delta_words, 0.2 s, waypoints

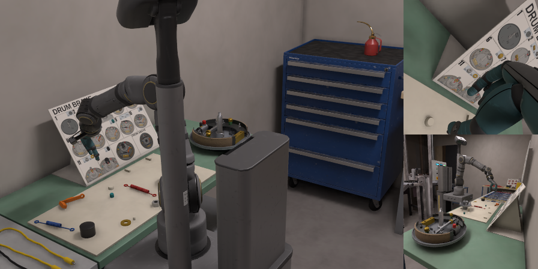R -375 667 1461, 21 97 12, -55 1 83, 28, tips 12 12 105, 13 68 106, 5 37 63. Base. Camera 1689, -1 38 92, 100 3 0

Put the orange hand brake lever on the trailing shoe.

R left 14 down 10 near 3 cw 14 tipleft 1 close 5t500503500i500495500m500499500 B500500500
